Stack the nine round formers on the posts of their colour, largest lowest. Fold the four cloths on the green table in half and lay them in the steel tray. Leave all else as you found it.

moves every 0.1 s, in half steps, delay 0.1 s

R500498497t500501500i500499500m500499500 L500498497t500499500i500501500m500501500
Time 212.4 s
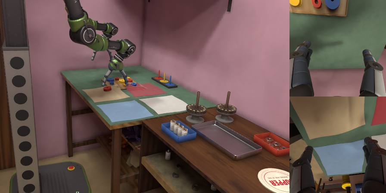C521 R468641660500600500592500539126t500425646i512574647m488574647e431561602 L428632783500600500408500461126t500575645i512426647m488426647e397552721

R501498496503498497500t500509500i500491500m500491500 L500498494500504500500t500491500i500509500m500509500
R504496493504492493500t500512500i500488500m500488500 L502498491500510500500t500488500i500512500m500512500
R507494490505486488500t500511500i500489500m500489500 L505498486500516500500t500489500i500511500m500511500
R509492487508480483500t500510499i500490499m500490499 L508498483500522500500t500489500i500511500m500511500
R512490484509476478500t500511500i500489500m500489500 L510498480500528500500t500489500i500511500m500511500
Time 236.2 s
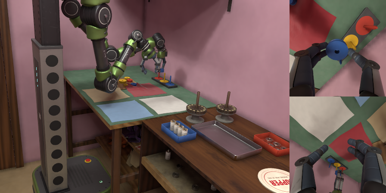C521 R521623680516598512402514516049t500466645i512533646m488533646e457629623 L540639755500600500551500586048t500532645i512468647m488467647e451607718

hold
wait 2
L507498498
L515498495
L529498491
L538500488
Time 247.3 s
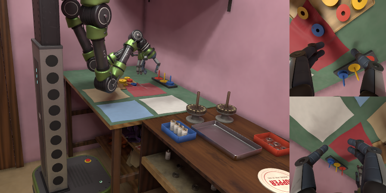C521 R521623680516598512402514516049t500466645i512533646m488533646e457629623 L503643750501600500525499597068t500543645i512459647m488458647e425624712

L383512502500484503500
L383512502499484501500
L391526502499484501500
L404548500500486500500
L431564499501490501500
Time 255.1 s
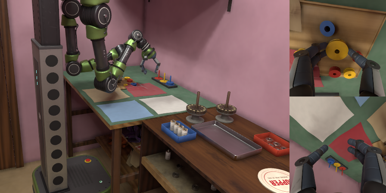C521 R521623680516598512402514516049t500466645i512533646m488533646e457629623 L461661747500600500458500591048t500532645i512467646m488468646e392631702

L507460501500522500500
L514464502501522499500
L523470504501520499500
L537474506500520500500
L549478509500522500500
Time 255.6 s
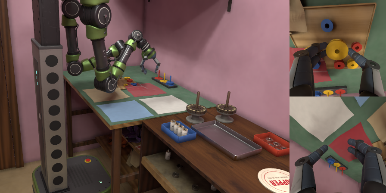C521 R520623680517598512402515516049t500466645i512533646m488533646e457629623 L464653748500600500473500596048t500532645i512467646m488468646e394631703

L562480512500526500500
L573478514500530500500
L583476518501532499500
L587474519501534499500
L590474519501536499500
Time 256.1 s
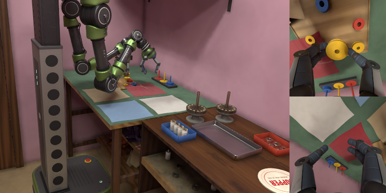C521 R521623680517598512402515516049t500466645i512533646m488533646e457629623 L479649751500600500493500600048t500532645i512467646m488468646e405630707

L592472521500536497500
L592472521499536499500
L590472519499536499500
L590474519501536499500
L590474519501536499500
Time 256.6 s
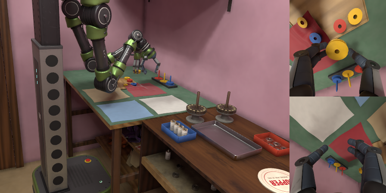C521 R521623680517598512402515516049t500466645i512533646m488533646e457629623 L499643756500600499520501598048t500532645i512467646m488468646e421626713

L592474521501536499500
L592476521501536499500
L592478521500534497500
L592482521500530497500
L592486521
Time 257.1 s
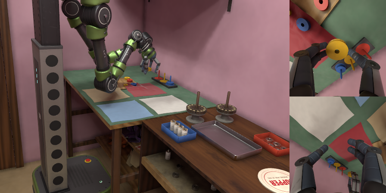C521 R521623680517598512402515516049t500466645i512533646m488533646e457629623 L519639760499600500545500589048t500532645i512467646m488468646e436619718

L590492519
L587496517
L582498517
L573500514501500499500
L563500514
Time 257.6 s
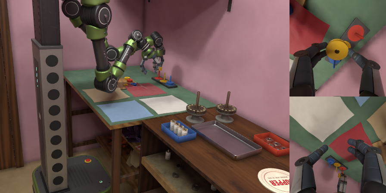C521 R521623680517598512402515516049t500466645i512533646m488533646e457629623 L539638765500600500550500586048t500532645i512467646m488468646e450608722

L550500510
L540502509
L529508507
L520514505
L510516501
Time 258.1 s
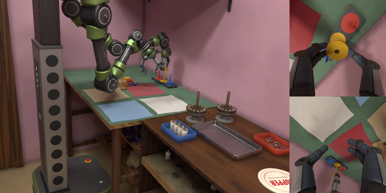C521 R521623680517598512402515516049t500466645i512533646m488533646e457629623 L549639767500600500550500586048t500532645i512467646m488468646e459599725

L503512500
L500506500
hold
L499500499
hold
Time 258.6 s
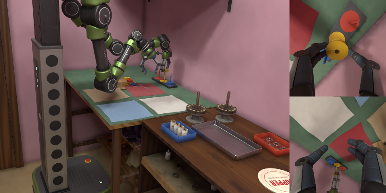C521 R521623680516598512402514516049t500466645i512533646m488533646e457629623 L550642767500600500550500586048t500532645i512467646m488468646e459598725

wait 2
L497502497
L498504496
L498508496
L498508496
L497508497
L497508497
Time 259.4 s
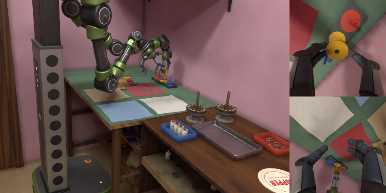C521 R521623680516598512402514516049t500466645i512533646m488533646e457629623 L550643767500600500550500586048t500532645i512467646m488468646e459598724

L497510500
L499510499
L499510499
L499510499
L497510500
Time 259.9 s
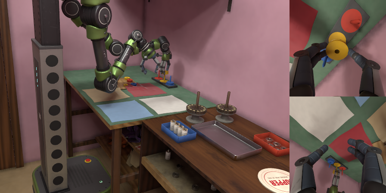C521 R521623680516598512402514516049t500466645i512533646m488533646e457629623 L550645767500600500550500586048t500532645i512467646m488468646e459598724

L497510500
L496510499
L497512497
L499512499
L499512499
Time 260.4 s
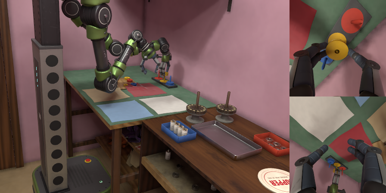C521 R521623680516598512402514516049t500466645i512533646m488533646e457629623 L550648767500600500550500586048t500532645i512467646m488468646e459599724

L499510499
L499510499
L499510499
L497512500
L497512500
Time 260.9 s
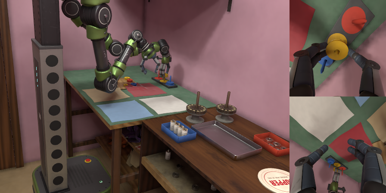C521 R521623680516598512402514516049t500466645i512533646m488533646e457629623 L550651766500600500550500586048t500532645i512467646m488468646e459599724

L497512500
L499510499
L499510499
L497510497
L497512497
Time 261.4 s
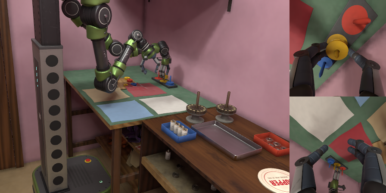C521 R521623680516598512402514516049t500466645i512533646m488533646e457629623 L550654767500600500550500586048t500532645i512467646m488468646e459599724

L499512499
L499512499
L499510499
L497510500
L497510500
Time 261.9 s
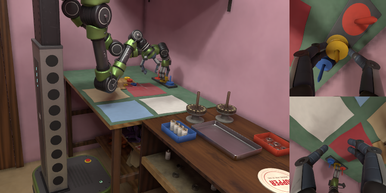C521 R521623680516598512402514516049t500466645i512533646m488533646e457629623 L550657766500600500550500586048t500532645i512467646m488468646e459599724

L497510500
L499510499
L499510499
L499508499
hold
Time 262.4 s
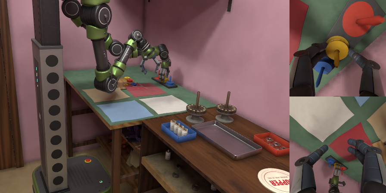C521 R521623680516598512402514516049t500466645i512533646m488533646e457629623 L550660767500600500550500586048t500532645i512467646m488468646e459599724

L499502499
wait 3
Lt500494499i500506499m500506499
Lt500499500i500500501m500500501
Lt500502500i500498500m500498500
Lt500503500i500497500m500497500
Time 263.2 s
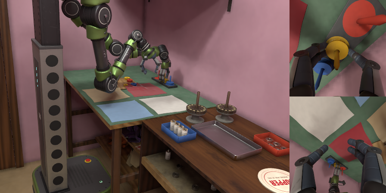C521 R521623680516598512402514516049t500466645i512533646m488533646e457629623 L550661767500600500550500586049t500533645i512467646m488467647e459598724

Lt500504500i500496500m500496500
Lt500508500i500493500m500493500
Lt500508500i500493500m500492500
hold
hold
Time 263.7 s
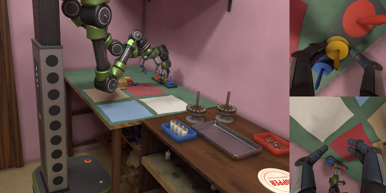C521 R521623680516598512402514516049t500466645i512533646m488533646e457629623 L550661767500600500550500586064t500541645i512460647m488460647e459598724

hold
L496494499
L496488499
L497476500
L499464499
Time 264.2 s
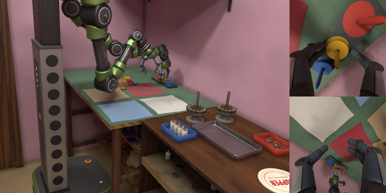C521 R521623680516598512402514516049t500466645i512533646m488533646e457629623 L550660767500600500550500586069t500543645i512458647m488457647e459599724

L499450499
L499436499
L499430499
L497430500
L496438499
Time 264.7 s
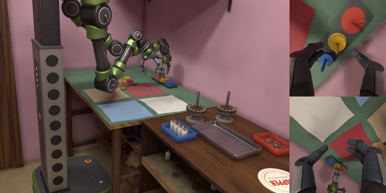C521 R521623680516598512402514516049t500466645i512533646m488533646e457629623 L550648767500600500550500586069t500543645i512458647m488457647e459599724

L493446496
L488458492
L484468488
L472480483500498500500
L463490478
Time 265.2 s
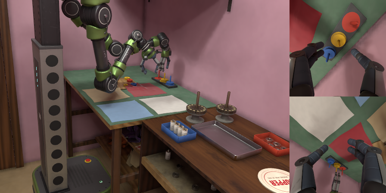C521 R521623680516598512402514516049t500466645i512533646m488533646e457629623 L548638765500600500550500586069t500543645i512458647m488457647e458599724

L452496470500496497500
L441502464500494497500
L430506456500494497500
L421508450501492499500
L414510447501492499500
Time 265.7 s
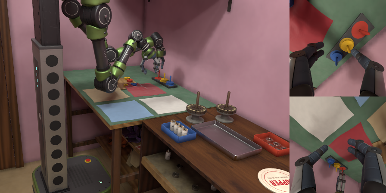C521 R521623680516598512402514516049t500466645i512533646m488533646e457629623 L537638758503600501547498588069t500543645i512458647m488457647e450609720

L411510444501492499500
L408510441500492497500
L408510441500492497500
L408510441503492497500
L409510443501494499500
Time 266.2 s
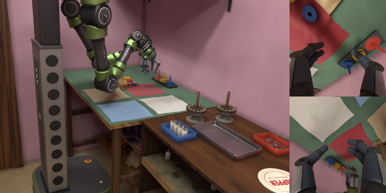C521 R521623680516598512402514516049t500466645i512533646m488533646e457629623 L520640747505600502542496591069t500543645i512458647m488457647e433621712

L409510443501492499500
L409510443500492497500
L409510443500492497500
L409510443500492497500
L409510443501492499500
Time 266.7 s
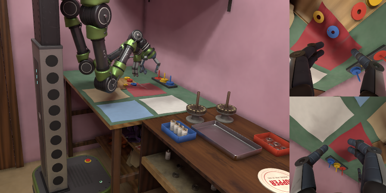C521 R521623680516598512402514516049t500466645i512533646m488533646e457629623 L498643734508600503536494593069t500543645i512458647m488457647e414628706

L409510443501492499500
L408510444501492499500
L408510444500492497500
L408510441500492497500
L408510441501494496500
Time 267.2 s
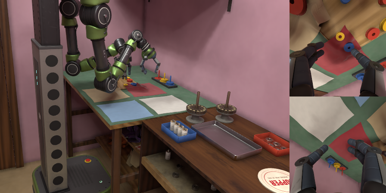C521 R521623680516598512402514516049t500466645i512533646m488533646e457629623 L479645722510599505530492595069t500543645i512458647m488457647e394631702

L409510443503494497500
L412510445501494499500
L419510449501492499500
L427510453
L435508458500494497500
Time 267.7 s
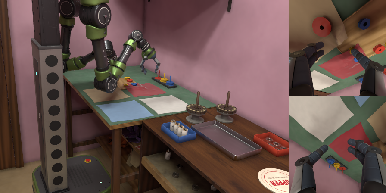C521 R520623680516598512402514516049t500466645i512533646m488533646e458629623 L460647710513599507525490596069t500543645i512458647m488457647e373630706

L443508465
L453510471499496499500
L462516477500496500500
L474522482
L482528487
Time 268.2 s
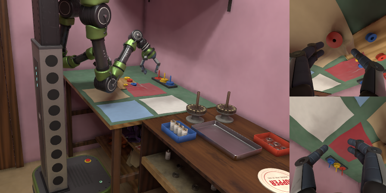C521 R520623680516598512402514516049t500466645i512533646m488533646e458629623 L449650704514599508522489597069t500543645i512458647m488457647e364627713

L488528492
L493524496
L497514497
hold
hold
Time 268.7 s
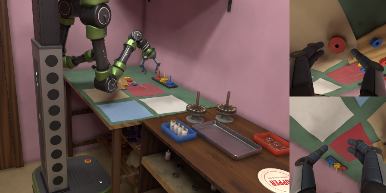C521 R521623680516598512402515516049t500466645i512533646m488533646e458629623 L448655703514599508521489597069t500543645i512458647m488457647e361625716

L499500499
hold
L499500499
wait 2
L499502499499500499500
L499504499498500496500
L499506499
L500508500500500494500
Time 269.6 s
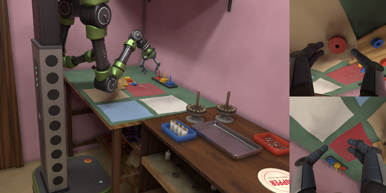C521 R521623680516598512402514516049t500466645i512533646m488533646e458629623 L448656703515599507521490597069t500543645i512458647m488457647e361625716

L500508500498500496500
L500510500498502496500
L499510499498502496500
L501512499
L501512499
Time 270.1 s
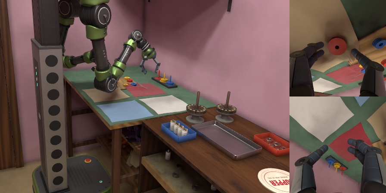C521 R521623680516598512402514516049t500466645i512533646m488533646e458629623 L448658703518598506522490597069t500543645i512458647m488457647e358624717

L501512499
L501512499
L500512500
L500512500
L500510500
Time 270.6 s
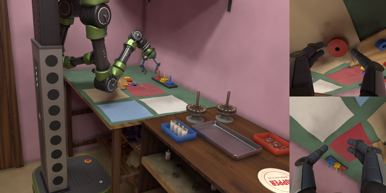C521 R521623680516598512402514516049t500466645i512533646m488533646e458629623 L449661703518598506522490597069t500543645i512458647m488457647e358624717

L501508499
L501506499
L501506499
hold
L499502499
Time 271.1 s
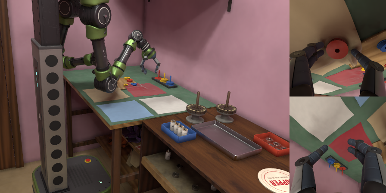C521 R521623680516598512402515516049t500466645i512533646m488533646e458629623 L449663703518598506522490597069t500543645i512458647m488457647e358624717

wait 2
Lt500495500i500505500m500505500
hold
Lt500495500i500505500m500505500
Lt500495500i500505500m500505500
L499500499t500495500i500505500m500505500
Lt500495500i500505500m500505500
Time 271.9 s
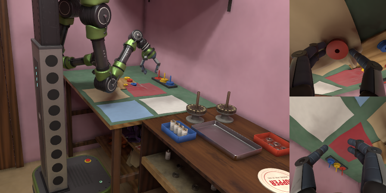C521 R521623680516598512402515516049t500466645i512533646m488533646e458629623 L449663703518598506522490597059t500538645i512463647m488462647e358624717

Lt500495500i500505500m500505500
Lt500495500i500505500m500505500
Lt500500501i500505500m500501500
Lt500495499i500504499m500504499
Lt500489498i500507499m500508499
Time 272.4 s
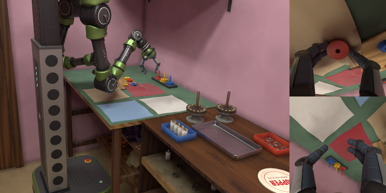C521 R521623680516598512402515516049t500466645i512533646m488533646e458629623 L449663703518598506522490597051t500536646i512468647m488467647e358624717

Lt500484497i500510498m500511498
Lt500485497
Li500510498m500511498
Li500511498
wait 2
L499492499
L499482499501502501500
L499468499503504503500
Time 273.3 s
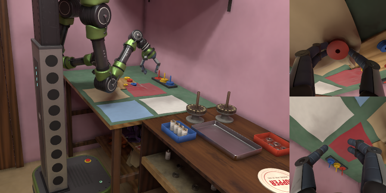C521 R521623680516598512402515516049t500466645i512533646m488533646e458629623 L449662703518598506522490597048t500533645i512469647m488468647e358624717

L500456497503508505500
L503450500503510505500
L506452503503510505500
L510458509503508505500
L518466516503506505500
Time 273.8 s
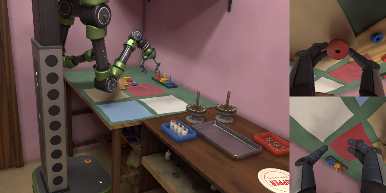C521 R521623680516598512402515516049t500466645i512533646m488533646e458629623 L450654703515599507528489595048t500533645i512469647m488468647e360625715

L528474525502504504500
L537482533500504503500
L549486544499506501500
L558486552499506501500
L567486560500506503500
